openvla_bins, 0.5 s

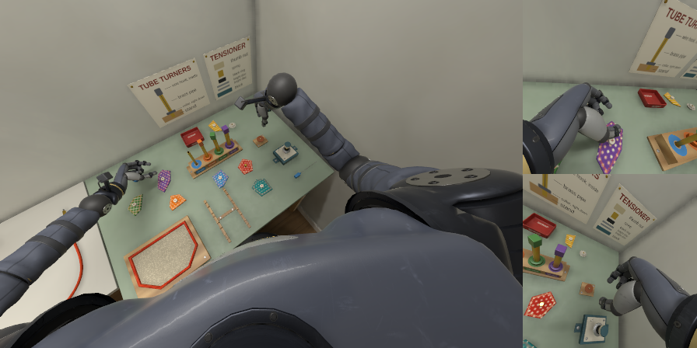R 1 -203 637, 0 43 90, -33 -85 41, 20, tips 15 23 124, 15 71 126, 6 43 74, -10 40 66, -22 39 59. L -452 -22 709, 58 -20 79, 66 68 -32, 23, tips 15 -20 124, 15 -73 125, 7 -44 74, -10 -41 66, -21 -39 59. Base. Camera 1499, 0 -43 -90

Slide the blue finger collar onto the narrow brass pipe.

128 128 128 128 128 128 53 128 128 128 128 128 128 128 128 128 128 128 128 128 128 128 72 143 136 84 86 157 58 128 130 128 128 125 128 128 129 129 128 128 129 128 128 129 128 128 128
